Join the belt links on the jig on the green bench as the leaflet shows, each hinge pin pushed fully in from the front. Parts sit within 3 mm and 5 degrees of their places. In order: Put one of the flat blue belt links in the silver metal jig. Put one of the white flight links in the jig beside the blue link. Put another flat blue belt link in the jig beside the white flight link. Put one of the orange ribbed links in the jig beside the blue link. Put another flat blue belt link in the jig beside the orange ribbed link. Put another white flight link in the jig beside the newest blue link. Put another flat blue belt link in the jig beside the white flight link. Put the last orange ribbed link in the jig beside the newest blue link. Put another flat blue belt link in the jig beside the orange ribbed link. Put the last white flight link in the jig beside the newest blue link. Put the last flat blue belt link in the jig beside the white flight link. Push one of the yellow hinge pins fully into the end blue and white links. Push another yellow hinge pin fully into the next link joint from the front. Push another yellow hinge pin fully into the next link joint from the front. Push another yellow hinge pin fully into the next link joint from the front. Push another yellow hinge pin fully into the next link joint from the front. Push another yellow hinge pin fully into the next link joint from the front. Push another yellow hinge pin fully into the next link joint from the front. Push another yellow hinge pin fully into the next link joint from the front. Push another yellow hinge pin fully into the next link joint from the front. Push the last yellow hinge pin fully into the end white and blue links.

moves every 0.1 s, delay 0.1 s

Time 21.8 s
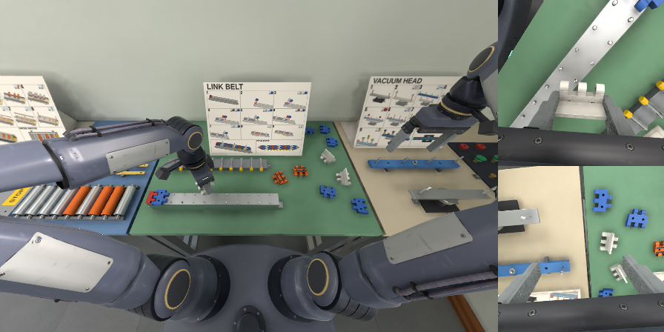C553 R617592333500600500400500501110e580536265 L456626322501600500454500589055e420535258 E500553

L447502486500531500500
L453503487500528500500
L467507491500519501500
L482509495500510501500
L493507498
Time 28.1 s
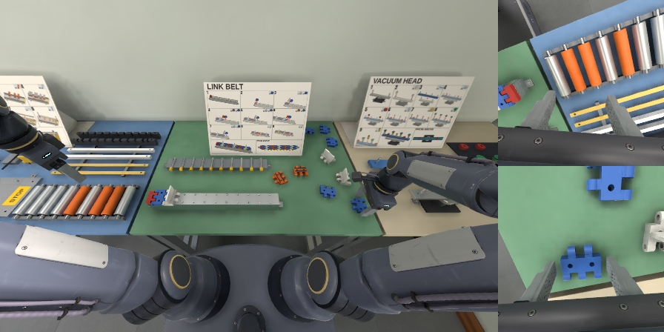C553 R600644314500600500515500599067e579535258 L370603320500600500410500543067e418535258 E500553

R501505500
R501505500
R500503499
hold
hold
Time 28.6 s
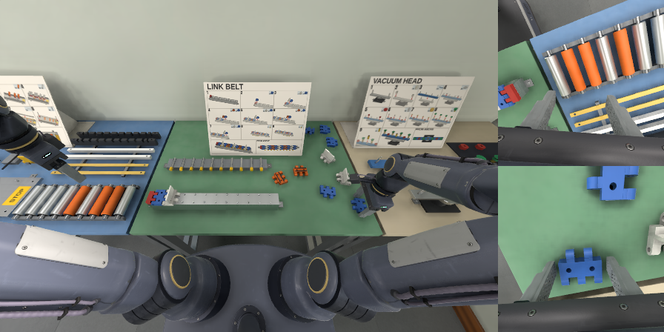C553 R600647314500600500515500599067e580535260 L370603320500600500410500543067e418535258 E500553

R500500499500500500477
hold
hold
hold
hold
hold
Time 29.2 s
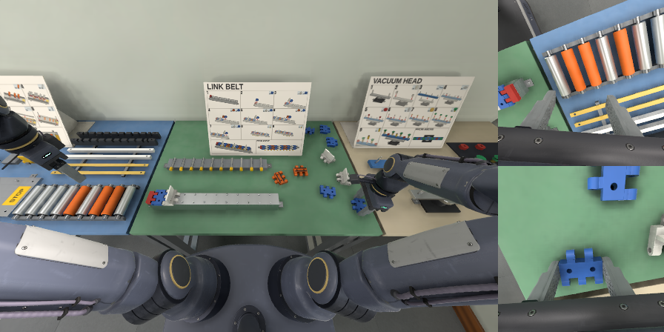C553 R600647314500600500515500599055e580535260 L370603320500600500410500543067e418535258 E500553

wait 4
R502500500
hold
R501500499
hold
hold
R500490499
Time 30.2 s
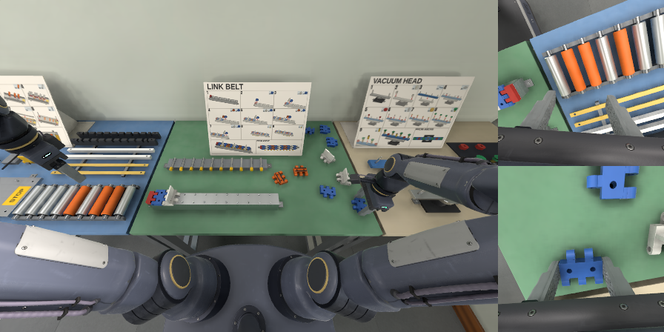C553 R601647314500600500515500599055e580535260 L370603320500600500410500543067e418535258 E500553

R498479499500498500500
R490466499500494500500 L500499499
R479459500500488500500
R464464500500479500500
R451472500500471500500
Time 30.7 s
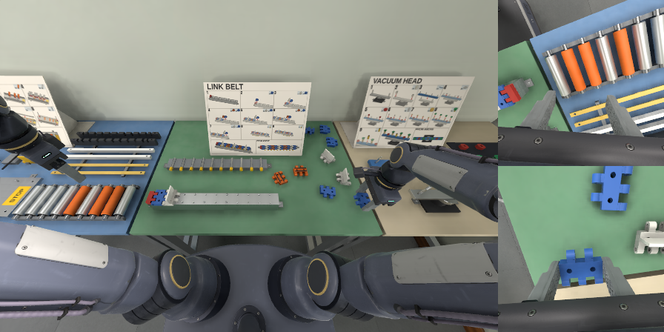C553 R594632314501600500502500600055e577534247 L370603320500600500410500543067e418535259 E500553

R445485499499467501500
R442493500499465501500
R440498500499464501500
R439500500500464501500
R440500500500465501500
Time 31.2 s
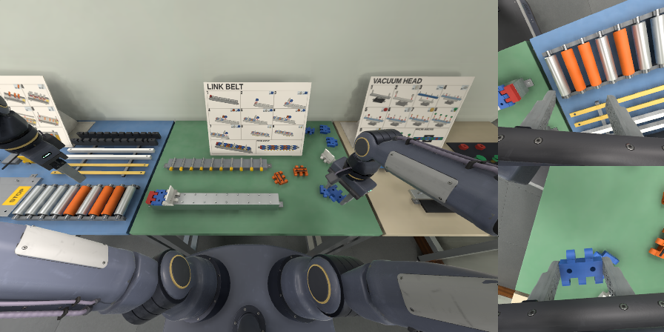C553 R564626314501600500442501582055e579535246 L370603320500600500410500543067e418535259 E500553

R440500500500465501500
R441500501500465501500
R439501501500464501500
R440500500500465501500
R440500500500464501500
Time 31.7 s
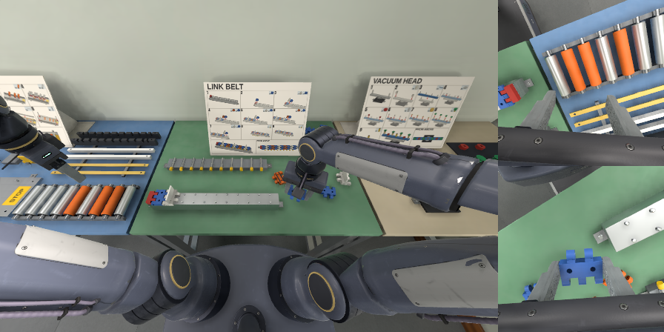C553 R532626315501600500404501529055e576534262 L370603320500600500410500543067e418535258 E500553

R440500500500464501500
R440500500500464501500
R441500500500465501500
R441500500500465501500
R441500500500465501500
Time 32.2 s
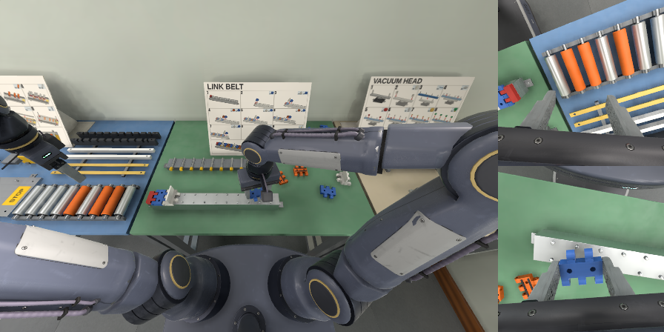C553 R500626315500600500407500463055e561536285 L371603320500600500410500543067e418535258 E500553

R442500500500465501500
R441500500500465501500
R441500500500465500500
R442500500501466500500
R442500500501465501500
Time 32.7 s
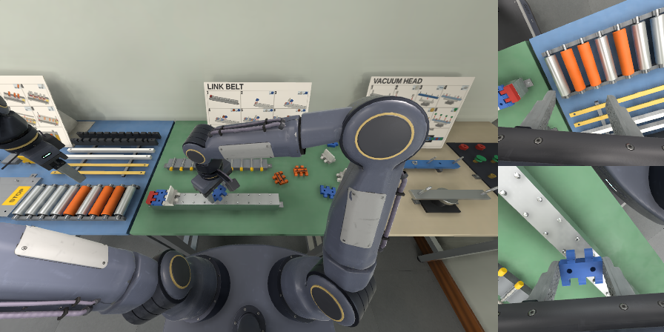C553 R467626316501600500450500414055e537545301 L371603320500600500410500543067e418535258 E500553

R447501500500468501500
R452503500500471501500
R468507499500480501500
R484509499501489500500
R494506499
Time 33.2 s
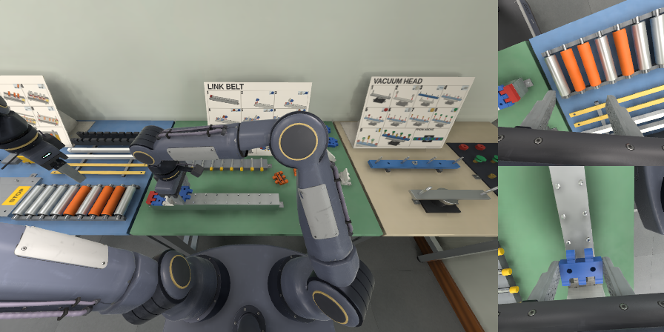C553 R444629316500600499497499400055e519555306 L371603320500600500409500543067e419535258 E500553

hold
R501500500500500501500
R502499500
hold
hold
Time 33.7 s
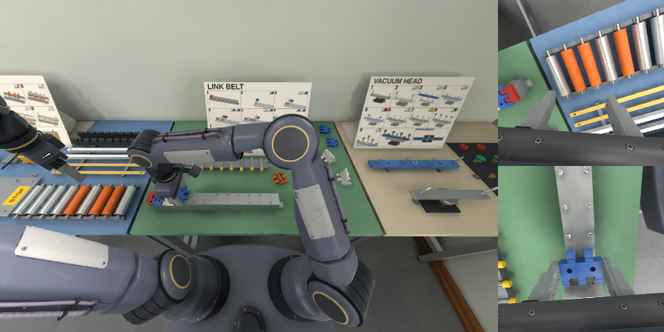C553 R442630316500600500499500400055e519556306 L371603320500600500410500543067e419535258 E500553

hold
hold
R501499498
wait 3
R501500499
R502501499500501500500
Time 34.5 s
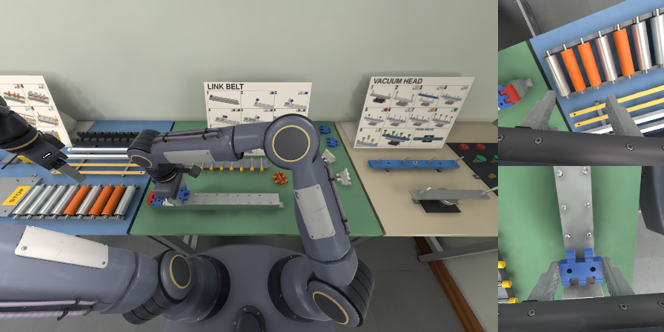C553 R442630316500600500499500400055e519556306 L371603320500600500410500543067e419535258 E500553

R502502500
R501503500
R501504499
R501504499
R501504499
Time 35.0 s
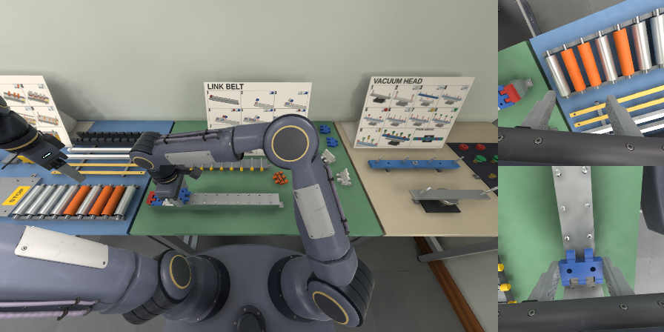C553 R443632316500600500498500400055e519556307 L371603320500600500410500543067e419535258 E500553

R501504499
R501504499
R501504499
R501503499
hold
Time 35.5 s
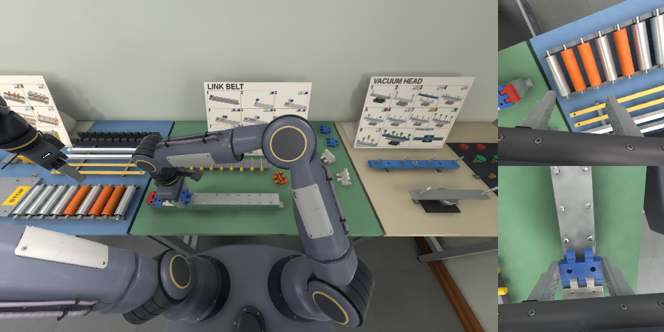C553 R443634316500600500498500400055e518557307 L371603320500600500410500543067e419535258 E500553

hold
R501500499500500500512
hold
hold
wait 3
R501494499
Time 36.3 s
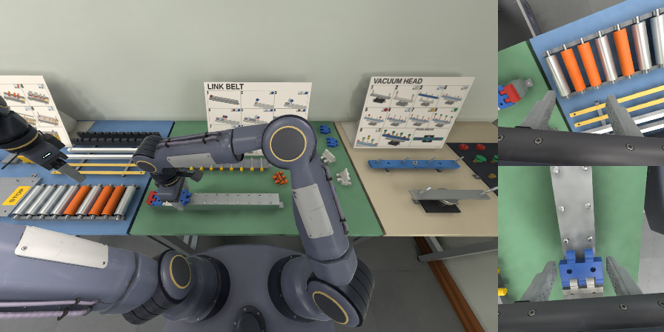C553 R443635316500600500498500400067e518557307 L371603320500600500410500543067e419535258 E500553

R501485499e502499500
R502472499
R506459500500501500500
R513452499500502500500 L507499500
R523452499500504500500 L516499501500502500500
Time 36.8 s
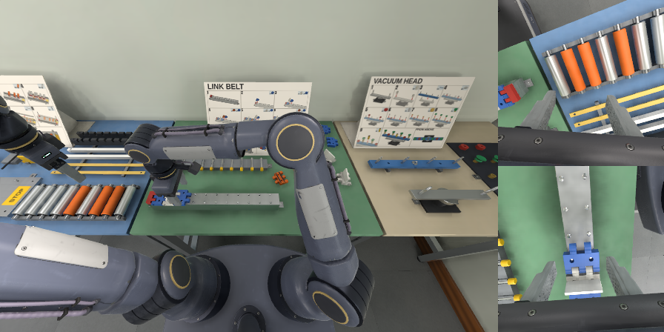C553 R444621316499600500497500400067e523552304 L371603320500600500409500542067e419535258 E500553

R536456500500506500500 L530498503500504500500
R546467500500507499500 L544498506500506500500
R554479500500508499500 L554499508500507500500
R557489501500509500500 L558499508500508500500
R559495501500510500500e551487483 L560499508500508500500
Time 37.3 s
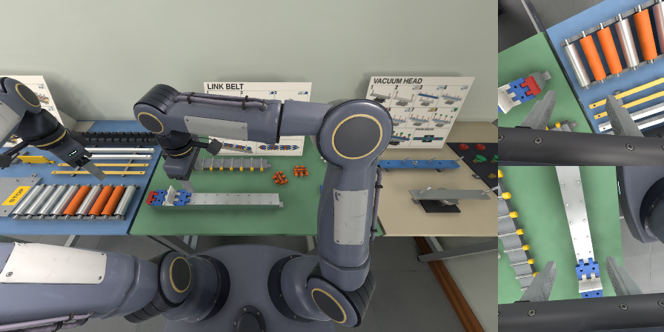C553 R466603317500600500485500401067e546541296 L392603323500600500414500551067e421534250 E500553

R558499500500510499500 L559499508500508499500
R559500500499510499500 L560499508500508499500
R559499500499510500500 L561499508500508499500
R559499501500510500500 L561499508500509500500
R559500501500509499500 L560499508500509500500
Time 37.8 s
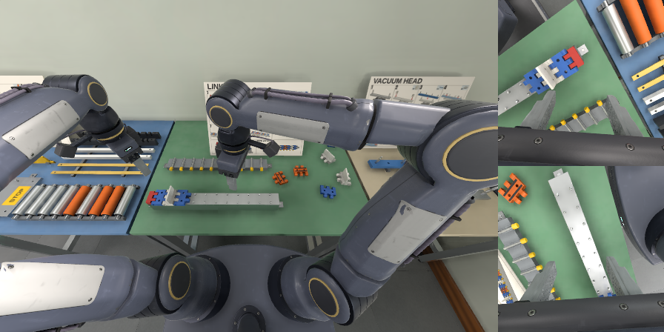C553 R497603317499600500467500406067e569536280 L423603328500600500423500563067e420535251 E500553

R560500500500510499500 L561499509500508499500
R558499500500510500500 L559499509501508499500
R558499500500510500500 L560499509501508499500
R558499500500509499500 L560499508500508500500
R558500500500509499500 L559500508500508500500
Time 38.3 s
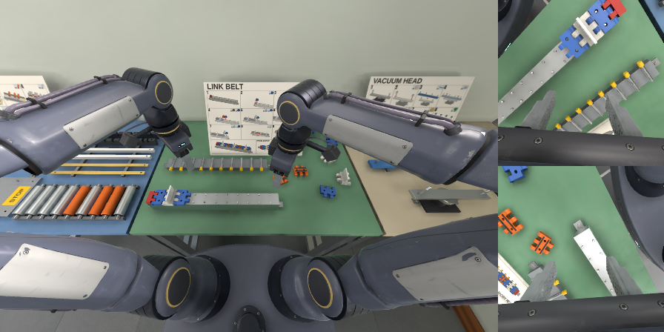C553 R528603318499600500450500413067e578535255 L456603333500600500434500575067e421535265 E500553

R558500500500510499500 L559500509500509499500
R557499500500510499500 L558499508500508499500
R559499501500510499500 L560499509500508499500
R558499501500509499500 L559500508501508500500
R557499500500509499500 L559500508501509500500
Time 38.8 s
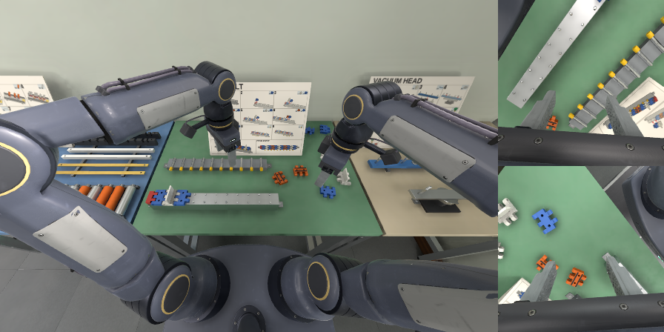C553 R560603318500600500435500424067e576535242 L488603337500600500446500584067e433537286 E500553

R558499500500510500500 L560502508500509499500
R557500500500510500500 L558506509500508499500
R555500500500509499500 L554516508501507499500
R551499500500509499500 L549528507501507499500e536518527
R541499500500507499500 L538540505501506500500e530520525
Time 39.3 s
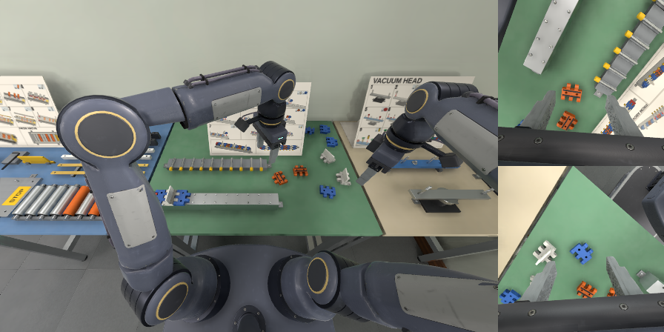C553 R590603318499600500423499436067e574534243 L519608342500600500459500591067e455545302 E500553

R528499500500505499500 L526549504501504500500
R516499500 L517553502
R506499499 L509552501500501499500
R500499499 L503543501
L500531500
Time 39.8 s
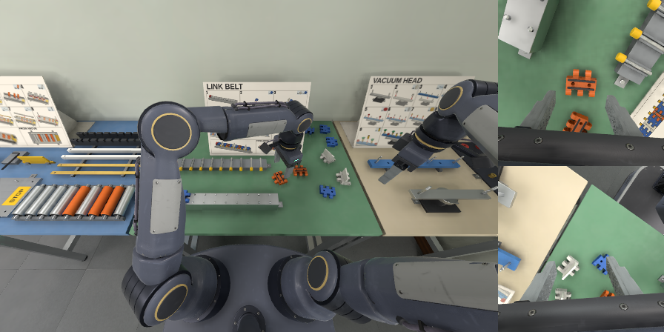C553 R602603318500600500419499441067e575534245 L530634344499600500464500593067e464553311 E500553

L499518499
L498507499
hold
hold
hold
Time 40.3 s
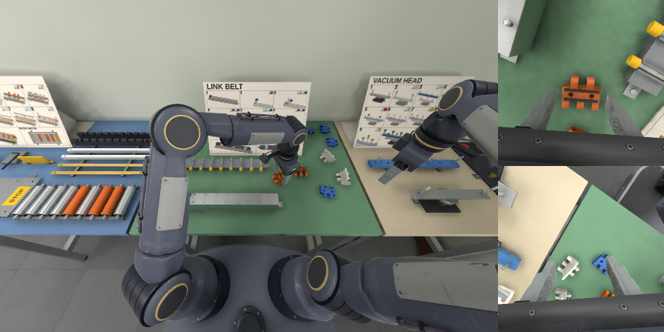C553 R602603318500600500419500441067e575534245 L531641344500600500464500593067e464555312 E500553

hold
hold
R498499500 L499498499
R497499500
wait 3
L499501500
L499503500
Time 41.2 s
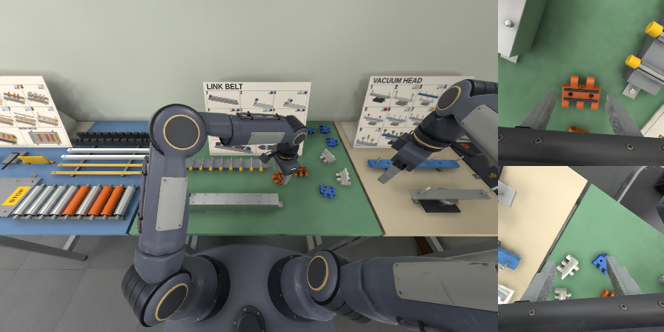C553 R601603319500600500419500441067e575534246 L531641344500600500464500593067e464555312 E500553

L498504499
L499504499
L499504499
L499505499
L499505499
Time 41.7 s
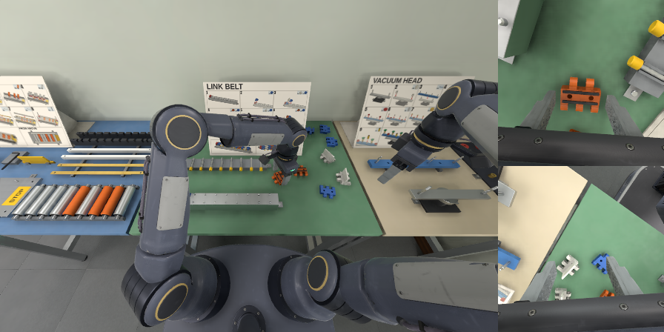C553 R601603319500600500419500441067e575534246 L531644344500600500464500593067e465556313 E500553

L499504499
L499504499
L499504499
L499504499
hold
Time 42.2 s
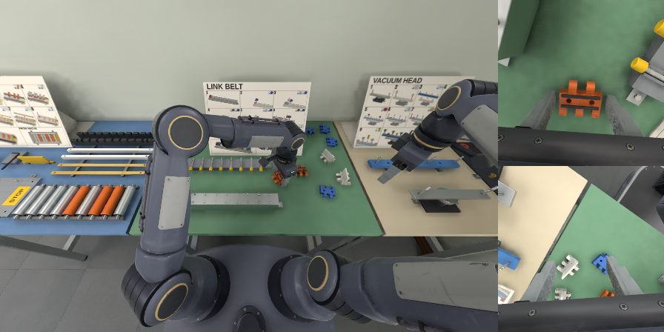C553 R601603319500600500419500441067e575534246 L530646344500600500464500593067e465556313 E500553

hold
L499499499500500500477
hold
hold
L500499499
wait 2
